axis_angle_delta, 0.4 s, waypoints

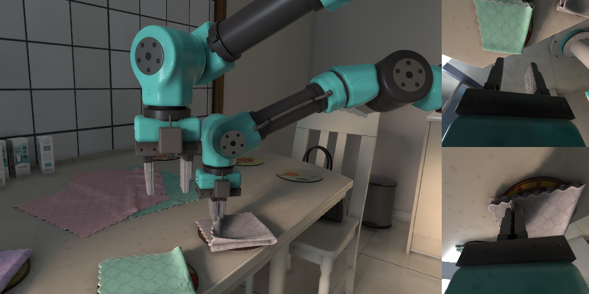R 778 119 33, 1 1 -100, -80 -61 -1, 4. L 761 355 178, 0 0 -100, -79 -61 0, 42. Camera 496 779 340, 38 -90 -20, -92 -39 3

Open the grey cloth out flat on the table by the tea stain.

right position: -5.7 1.0 4.9; rotation: -0.15 -0.99 -0.02 21.4; gripper: 0.1
left position: 1.6 -8.8 -5.6
